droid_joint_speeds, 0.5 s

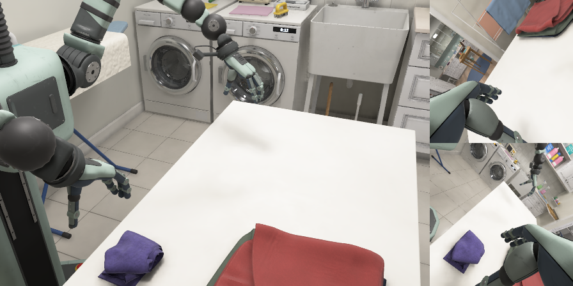R joints 156 46 29 110 25 -49 -92, 434 -193 210, -2 0 -100, 16 99 0, 81, tips 12 -10 103, 18 89 104, 4 90 106, -11 90 102. L joints 167 25 -18 109 -3 -20 -38, 497 370 196, 0 1 -100, -99 16 0, 81, tips 12 11 103, 18 -89 104, 3 -89 106, -11 -90 102. Torso joints 648. Base. Camera 825 -594 640, -34 79 -51, 92 39 -1

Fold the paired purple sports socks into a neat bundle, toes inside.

done
